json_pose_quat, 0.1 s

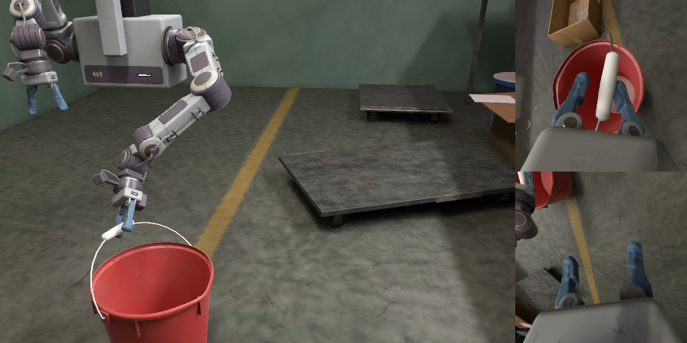R 351 -74 587, 10 14 -99, 16 -98 -12, 72. L 522 198 356, 78 18 -60, -28 -75 -59, 34. Base. Camera 1308 710 872, -89 -21 -39, -22 98 -2
{"right": {"position": [0.351, -0.074, 0.587], "rotation": [0.064, -0.993, -0.079, -0.055], "gripper": 0.072}, "left": {"position": [0.522, 0.198, 0.356], "rotation": [0.226, -0.852, 0.270, -0.387], "gripper": 0.034}, "base": [0.000, 0.000, 0.000]}

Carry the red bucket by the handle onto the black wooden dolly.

{"right": {"rotation": [0.063, -0.993, -0.079, -0.055]}, "left": {"position": [0.533, 0.226, 0.374], "rotation": [0.127, -0.884, 0.236, -0.382], "gripper": 0.000}}
